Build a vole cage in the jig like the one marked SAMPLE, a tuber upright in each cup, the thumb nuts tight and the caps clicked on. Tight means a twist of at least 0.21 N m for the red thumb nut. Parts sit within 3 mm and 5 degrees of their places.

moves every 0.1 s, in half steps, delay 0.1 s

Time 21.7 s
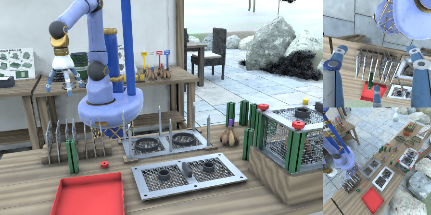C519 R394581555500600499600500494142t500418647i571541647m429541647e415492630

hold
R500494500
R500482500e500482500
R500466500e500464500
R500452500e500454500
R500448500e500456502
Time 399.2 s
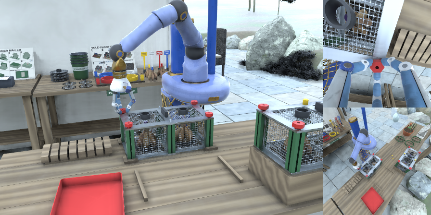C519 R454606551500600500401500514022t500481645i517509646m483510645e517503584

R498496502502618500500
R498496502502616500500
R500496502502618502500
R500496502500616502500
R500496502500618502500i468485477m530481477e522526476
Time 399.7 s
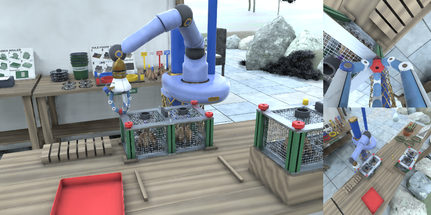C519 R454606551500600500464500593022t500481645i517509646m483510645e522508578

R498496502502612500500
R498496502502588500500
R498496502500558500500i464488477m526477478
R496496502500530500500
Ri462491476m523474479
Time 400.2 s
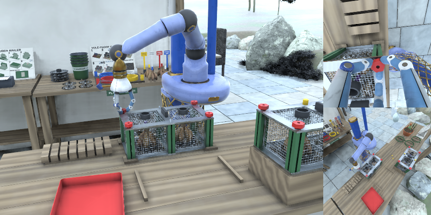C519 R454606551500600500539500592023t500481645i521505646m487514645e526513574

hold
Ri461492475m522473478
Rt500519490i469490482m521480484
Rt500507497i489497496m507492496
Rt500499500i501500500m500501500
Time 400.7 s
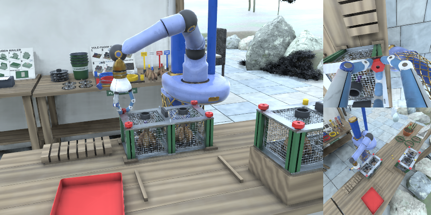C519 R454606551500600500540500592023t500481645i521506646m487514645e526514574

R496496504t500499500m499501500
Rt500498500i501501500m499500500
Ri502501500m499500499
Rt500495499i505504500m495501499
Rt500491500i505507500m490501500
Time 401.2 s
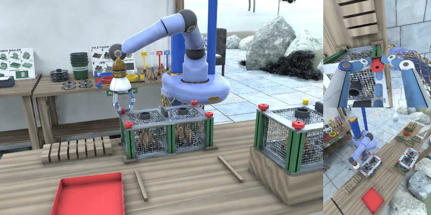C519 R453605551500600500541500591030t500477646i523507646m484516646e526513574

Rt500490500i504507500m490500500
Rt500495501m493500501
Ri501503501
Rm499500501
Ri500501500
Rm500499500
hold
R502494500t500503500i497499500m502498500
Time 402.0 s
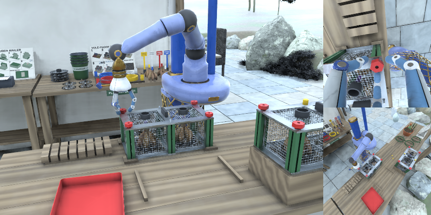C519 R453605552500600500541500591046t500469646i527515647m473516647e526513574

R506472499500496500500t500503499i496498499m504497499
R516448498500490500500t500512496i484492494m515491494
R552448493500478500500t500501500i499500500m501499500
R585460486500464500500t500508498i490494496m510494496
R607476482500456500500t500496502i506503503m494503503
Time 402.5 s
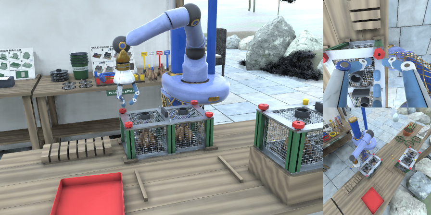C519 R461597550500600499530501595029t500476645i519511644m481511644e531508576

R611486481502456500500m496503502e579464525
R611494481502456500500e575470525
R613498481502456498500e567470530
R613500481500456498500e561472532
R611500483502456498500e558476535
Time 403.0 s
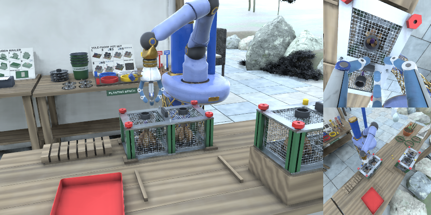C519 R490594546500600500490500600037t500473646i523513646m477513646e550497584

R611502481502456500500
R611504481500458500500
R613504481500458498500
R611504483502456498500
R611506481502456498500
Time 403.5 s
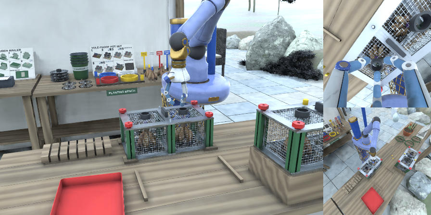C519 R519595541500600500453500588037t500473646i523513646m477514646e565492593

R611508481500456500500
R611508481500456498500
R609510482500458498500
R609512480500458498500
R611514481500456500500
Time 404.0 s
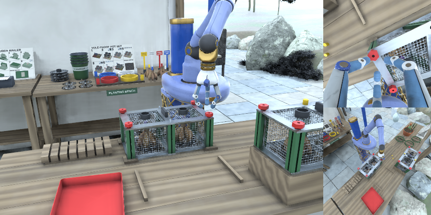C519 R548597536500600500422500563037t500473646i523513646m477514646e574491599

R611516481500456500500
R609518480500456498500
R609522480500456498500
R607526480500458498500
R607530480500458498500
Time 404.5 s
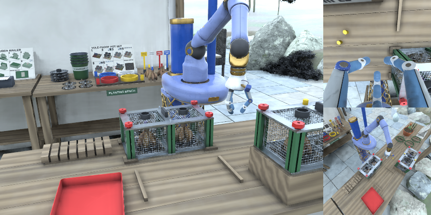C519 R577602531499600501404499527037t500473646i523513646m477514646e583496599

R602536478498456498500
R598544477498456498500e538548482
R594554475500456498500
R584566476500456498500
R570576475498458498500
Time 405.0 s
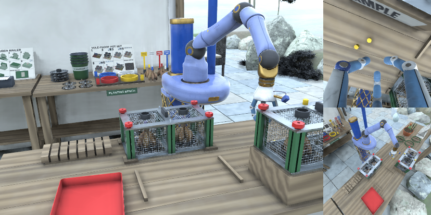C519 R603614525499600501401499488037t500473646i523513646m477514646e593508594

R546572479498466498500
R527560483498474498500
R509534491498484498500
R502512498
R498500500500500498500
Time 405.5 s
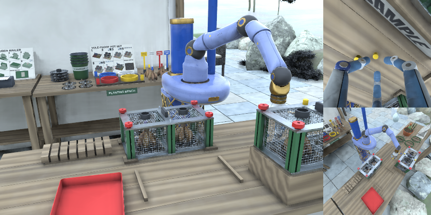C519 R612628521499600500407499464037t500473646i523513646m477514646e597522588

hold
hold
hold
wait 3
R498500498
hold
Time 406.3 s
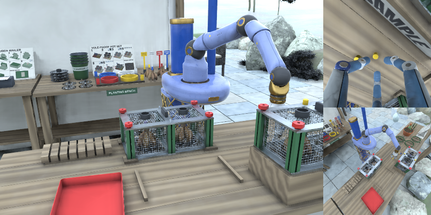C519 R612628521500600500407500464037t500473646i523513646m477514646e596521587

hold
hold
R502516502
R504532504
R505544506
R503546506
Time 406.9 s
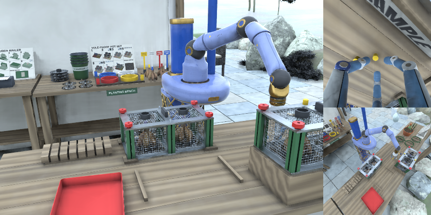C519 R612631521500600500407500464037t500473646i523513646m477514646e597524587

R502542504
R502532502
R500518500
hold
hold
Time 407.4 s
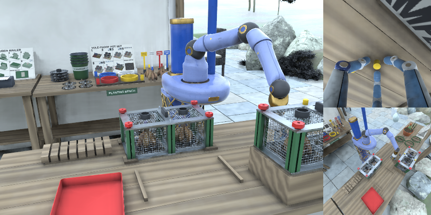C519 R613641522500600500407500464037t500473646i523513646m477514646e598529585

Rt500502500i498499500m502499500
Rt500507500i493496500m507496500
Rt500511500i490494500m510494500
Rt500511500i490494500m510494500
Rt500506500i495497499m505497499
Rt500507497i490494495m510494495
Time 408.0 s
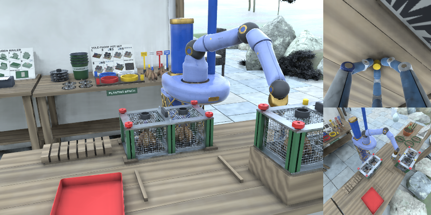C519 R613641522500600500407500464018t500483646i515508647m485509647e598529585

Rt500516491i478488486m522487486
Rt500525484i469482475m531482475
Rt500525484i469482474m531482474
hold
Ri470483475m530482475
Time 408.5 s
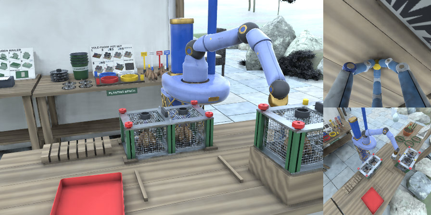C519 R613641522500600500407500464011t500486645i512506645m489507645e598529585

hold
hold
R496474500
R490446501
R472424501
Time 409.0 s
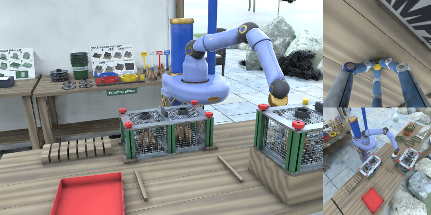C519 R613639522500600500407500464010t500486645i512506645m488507645e597528585

R452416499
R432420499
R420428500
R410438501
R405446499
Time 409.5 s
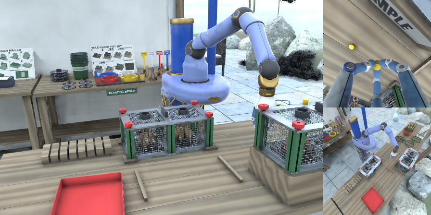C519 R599619522501600500407500464010t500486645i512507645m488506645e590511589

R401452499
R398456500e458466504
R398460500
R398464500
R396466500
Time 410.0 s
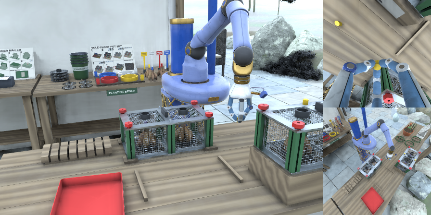C519 R574607522500600500407500464010t500487645i512507645m488506645e578500590

R395468498
R396470500
R396470500
R394472500i470482475m530484476
R393474498
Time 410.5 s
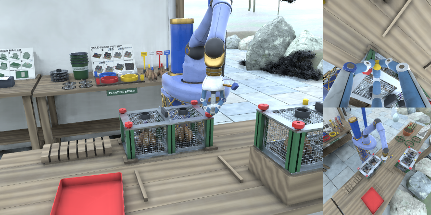C519 R546598522500600500407500464010t500486645i512507645m489506645e565495589

R393478498
R394482500
R394490500
R398500500
R422516499
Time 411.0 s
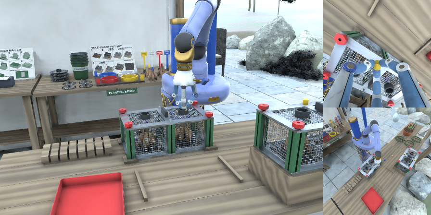C519 R518593521500600500407500464010t500486645i512507645m489506645e552495586

R452530499
R480522500
R494508501i470481475m530485476
hold
hold
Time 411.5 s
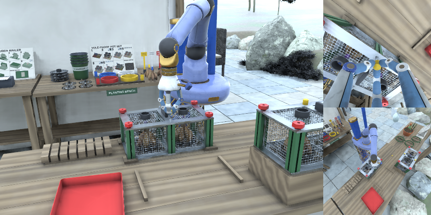C519 R506597521500600500407500464010t500486645i512506645m489506645e545498582

hold
R500512502500500498500
R500524504500500496500
R498528504
R500522502500500498500
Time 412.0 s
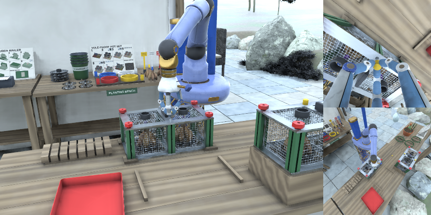C519 R506600522501600500407501464010t500486645i512506645m489506645e545499582

R500518502
R500514500
R500508500
Rm530486477
hold
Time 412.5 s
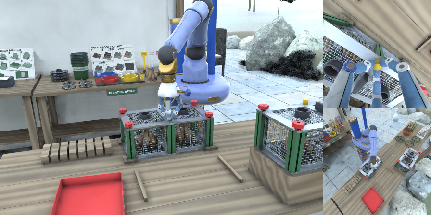C519 R506604522502600500407502464010t500486645i512506645m489506645e544501580

R500500500
hold
hold
R500506500
R500512500
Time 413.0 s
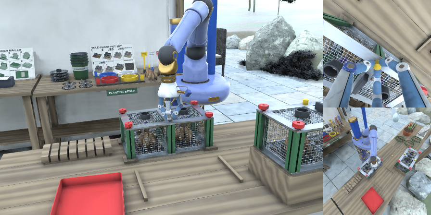C519 R506605522502600500407502464010t500486645i513506645m490506645e544501580

R500516500e505510491
R500514500
R500514500
Rm528486478
hold
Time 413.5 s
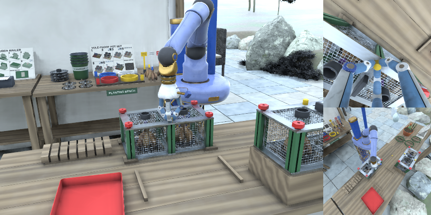C519 R506606522502600500407502464010t500487645i513505645m490506644e544502579

hold
R500504498
R500496498
R500496500
R500496500
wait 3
Rt500513493i482490489m515492491
Rt500499500i499500500m501500500
Ri501500500m499500500
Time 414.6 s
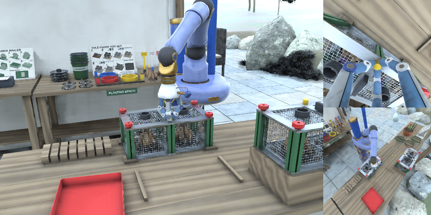C519 R506606522502600500407502464010t500486645i513506646m490506645e545502580

Rt500499500i501500500m499501500
Rt500499499i501500499m499501499
Rt500498499i502501499m499501499
Rt500492500i507505500m493504500
Rt500491501i507505500m492505501
Rt500494502i505504501
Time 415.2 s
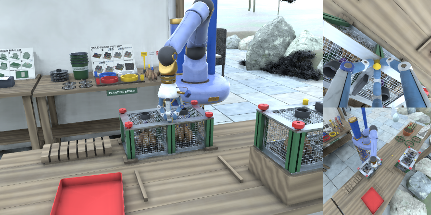C519 R506605522502600500407502464020t500481645i517508646m486508645e545501580

Rt500498501m496502501
hold
Ri500501500
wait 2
R502470500t500498500i502501500m498501500
R508442501
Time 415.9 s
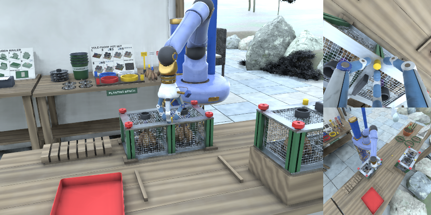C519 R506605522502600500407502464033t500475646i522513646m479512646e545501580

R539434504
R573444509
R599468511
R610490514
R612506513
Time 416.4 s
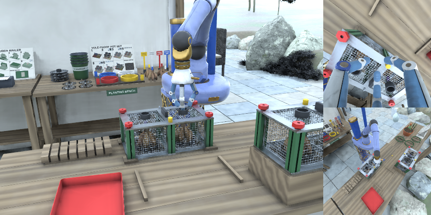C519 R523592524502600500407501464037t500473646i523513647m477513646e552493588

R612512513
R612518511
R612520511500500500500
R612524511
R612526513
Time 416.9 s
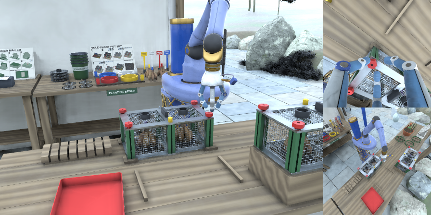C519 R552596527501600500407501464037t500473646i523513647m477513646e565491594

R610528514500500500500
R610528514e557518511
R610530512500500500500
R610532512
R608536512500500500500
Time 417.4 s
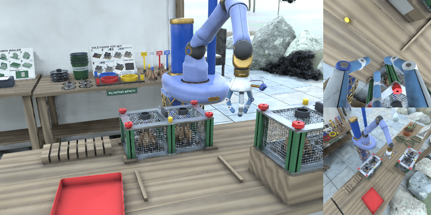C519 R581604530501600500407501464037t500473646i523513647m477513646e579494597

R606538514
R606542512
R604548512500500500500
R597558511
R585564510
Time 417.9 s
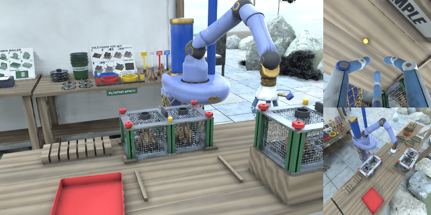C519 R608615533500600501407500464037t500473646i523513647m477513646e593504598

R561564508
R537556505
R514534501
R504512500
hold
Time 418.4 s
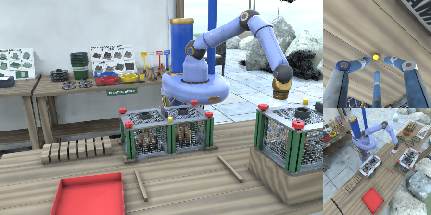C519 R620628535500600501407500465037t500473646i524513647m477513646e601516596

R500498500498500500500
hold
hold
hold
R500528502
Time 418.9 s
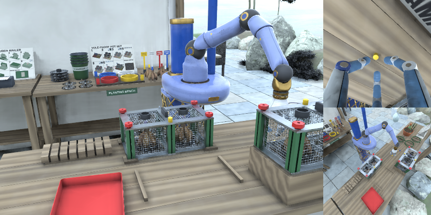C519 R620628535500600500407500465037t500473646i524513647m477513646e601516596

R503554506
R503562506
R500550504
R500530502
hold
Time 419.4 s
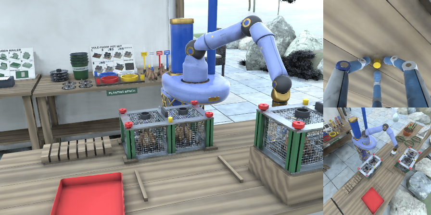C519 R621640536500600500406500465037t500473646i524513647m477513646e603522594

hold
Rt500502500i498499500m502499500
Rt500508500i493496500m507496500
Rt500512500i490494500m510495500
Rt500512500i490494500m510494500
Rt500503499i496498499m503498499
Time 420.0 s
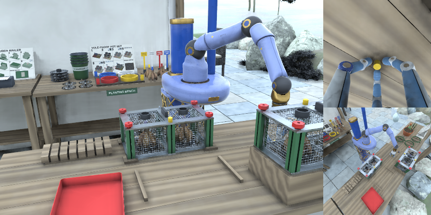C519 R621641536500600500406500465025t500480647i519510647m482510646e603523593

Rt500511495i485492492m514492492
Rt500520488i474485482m525485482
Rt500527483i468482474m532482474
Rt500525484m531482476
Ri470483476m530483476
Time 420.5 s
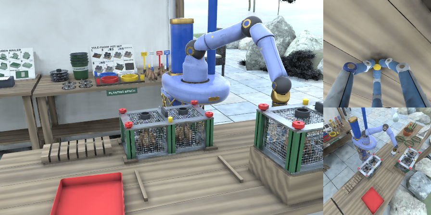C519 R621641536500600500406500465011t500487645i512507645m488507645e603523593

hold
hold
R490476503
R476450504
R449436511
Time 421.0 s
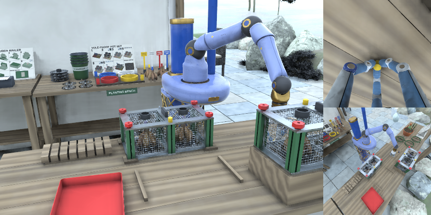C519 R620639536500600500406500465010t500487645i512507645m488506645e603522594

R423436515
R407440519
R402444521502500500500
R398448522
R396452522
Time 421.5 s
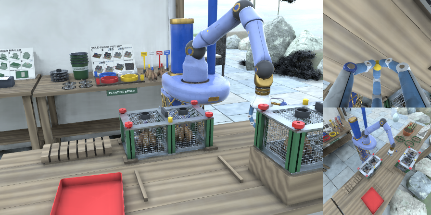C519 R601623540501600499407500464010t500487645i512507645m488506645e592503598

R396454522
R396456522m530485477
R396458522
R394458522
R394458522e452466521
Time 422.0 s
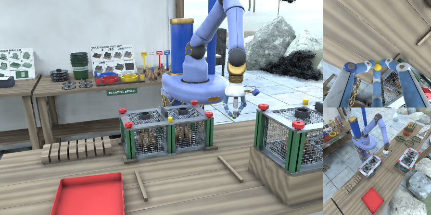C519 R574612546501600499407500464010t500488645i512507645m488506645e576489602

R392460522
R394462522i470482475
R394462522
R394464522
R392466524
